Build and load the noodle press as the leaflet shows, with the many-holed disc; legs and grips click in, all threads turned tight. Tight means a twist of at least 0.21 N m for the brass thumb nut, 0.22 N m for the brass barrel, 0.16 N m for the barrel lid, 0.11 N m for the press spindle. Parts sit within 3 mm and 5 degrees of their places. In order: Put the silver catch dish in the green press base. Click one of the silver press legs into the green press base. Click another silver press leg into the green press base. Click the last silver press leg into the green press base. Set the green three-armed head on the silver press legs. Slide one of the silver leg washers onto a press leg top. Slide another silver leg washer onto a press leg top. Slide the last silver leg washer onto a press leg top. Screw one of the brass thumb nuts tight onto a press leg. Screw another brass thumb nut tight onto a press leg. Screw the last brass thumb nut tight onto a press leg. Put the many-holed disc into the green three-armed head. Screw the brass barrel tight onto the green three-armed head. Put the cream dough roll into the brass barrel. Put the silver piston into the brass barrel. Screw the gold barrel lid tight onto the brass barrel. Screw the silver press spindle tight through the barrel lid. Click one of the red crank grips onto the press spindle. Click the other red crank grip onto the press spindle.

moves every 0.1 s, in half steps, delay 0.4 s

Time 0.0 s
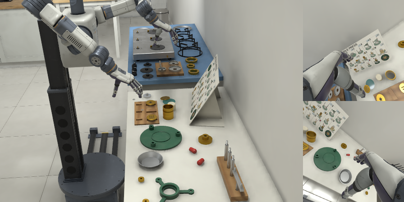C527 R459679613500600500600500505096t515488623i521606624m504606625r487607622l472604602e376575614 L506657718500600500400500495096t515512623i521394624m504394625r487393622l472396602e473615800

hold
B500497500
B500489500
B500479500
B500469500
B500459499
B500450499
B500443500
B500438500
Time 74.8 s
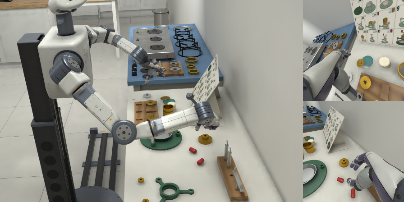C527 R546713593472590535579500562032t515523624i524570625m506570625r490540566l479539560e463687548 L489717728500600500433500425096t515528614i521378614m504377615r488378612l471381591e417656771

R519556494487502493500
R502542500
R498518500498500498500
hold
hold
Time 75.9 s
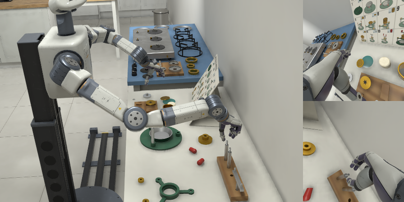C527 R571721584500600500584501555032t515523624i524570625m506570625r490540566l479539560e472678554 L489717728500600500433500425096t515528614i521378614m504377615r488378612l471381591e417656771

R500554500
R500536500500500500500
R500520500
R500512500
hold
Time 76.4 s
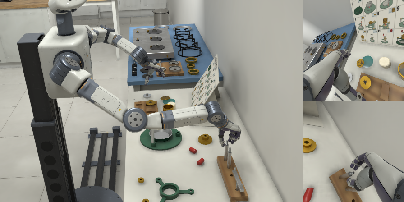C527 R571730584500600500584500554032t515523624i524570625m506570625r490540566l479539560e471681556 L489717728500600500433500425096t515528614i521378614m504377615r488378612l471381591e417656771

hold
Rt500504500i500496500m500495500
hold
Rt500504500m500495500
Rt500504500i500496500m500495500
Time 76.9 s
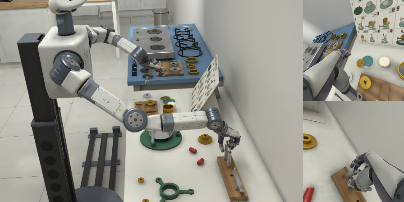C527 R570736584500600500584500554032t515523624i524570625m506570625r490540566l479539560e471682558 L489717728500600500433500425096t515528614i521378614m504377615r488378612l471381591e417656771

Rm500495500
Rt500503500i500496500m500495500
Rt500503500i500496500m500495499
Rt500504500i500496500m500495500
Rt500504500i500496500m500495500
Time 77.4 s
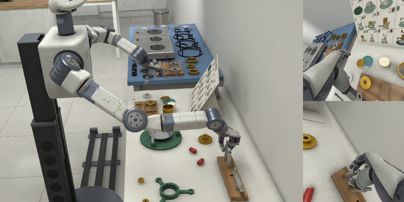C527 R570736584500600500584500554021t515528624i524565625m506563626r490540566l479539560e471682558 L489717728500600500433500425096t515528614i521378614m504377615r488378612l471381591e417656771

Rt500504500i500496500m500495500
Rt500499500i500496500m500500499
Ri500496500m500501499
Ri500495500
Rt500506499i499499500m500497500
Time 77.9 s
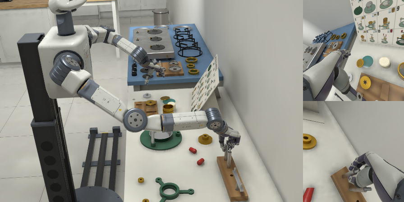C527 R570736584500600500584500554012t515532624i524559625m506557626r490540566l479539560e471682558 L489717728500600500433500425096t515528614i521378614m504377615r488378612l471381591e417656771

Rt501514496i499497498m500494498r500500498l500501498
Rt501514496r500500497l501500497
Rt501514496i499495498m500494497
Ri498494498m499493497r500500497l501501497
Rr500500497l501500497
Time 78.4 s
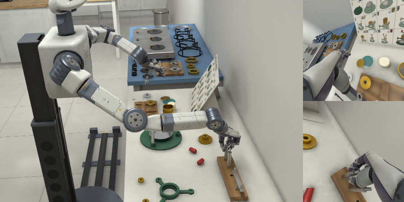C527 R570736584500600500584500554010t515531624i524556626m506556625r490540566l479539560e471682558 L489717728500600500433500425096t515528614i521378614m504377615r488378612l471381591e417656771

hold
Rr500500497l500500498
R500496500
R500478500r499501497l500500498
R498456502
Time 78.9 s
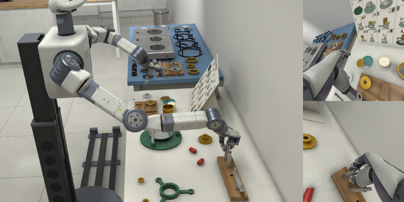C527 R570736584500600500584500554008t515534624i523557625m506556625r491540561l479540555e471682558 L489717728500600500433500425096t515528614i521378614m504377615r488378612l471381591e417656771

R488438515t501514495i499493497m500492496l500501498
R473434531t501514496r500501499
R450446559t501516495i499492497r500501499e474520475
R429464579t501518494i499491497m500491495r500501499l500501499
R420476590i498491497m500490495r500501499
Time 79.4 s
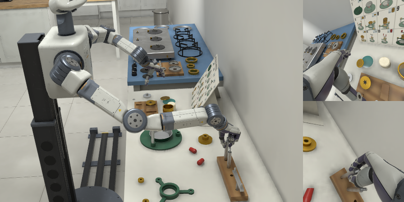C527 R570731584500600500584500554008t515534624i523557625m505556625r490540558l479540553e471681557 L489717728500600500433500425096t515528614i521378614m504377615r488378612l471381591e417656771

R420482594502498500500r500501499
R418488596r500502499
R418490596
R418492594500498502500
R420496594
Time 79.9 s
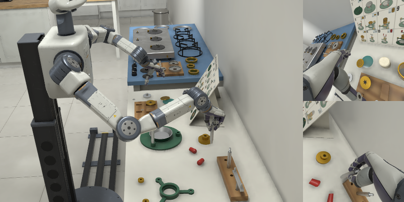C527 R556719600500600500584500554007t515534624i524556625m506556625r490542556l478541551e464688552 L489717728500600500433500425096t515528614i521378614m504377615r488378612l471381591e417656771

R420502592
R427506587
R438520572
R454534554
R473544529
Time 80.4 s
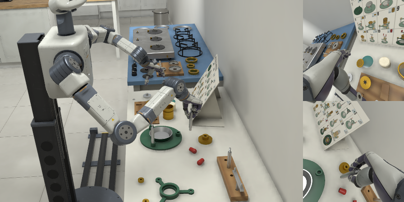C527 R531717628500600500583500556008t515534624i523556625m506556625r490543556l478541551e458696558 L489717728500600500433500425096t515528614i521378614m504377615r488378612l471381591e417656771

R491544511
R500526500
R500510500
hold
hold
